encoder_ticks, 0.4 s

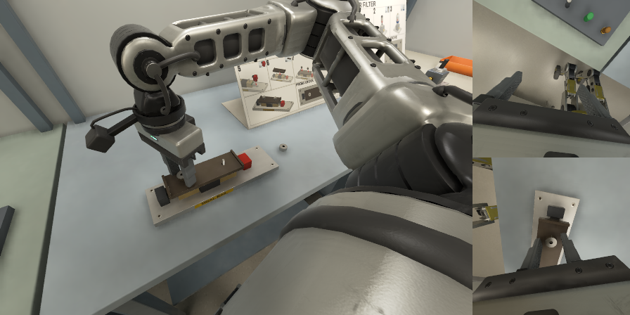R joints 107 45 -97 125 -78 87 160, 341 -141 66, 0 0 -100, 99 16 0, 38. L joints 126 86 -93 130 -66 113 -131, 271 330 155, 1 1 -100, 0 -100 -1, 110. Torso joints 349. Base. Head -44 45. Camera 99 -57 344, 51 -49 -71, -69 -72 0
3262,2562,944,3469,1163,3042,3865,38,3478,3022,989,3533,1295,3328,563,110,349,0,0,2048,1547,2559

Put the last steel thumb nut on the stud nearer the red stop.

3286,2578,970,3465,1201,3074,3820,48,3478,3021,990,3533,1296,3328,564,110,349,0,0,2048,1549,2559
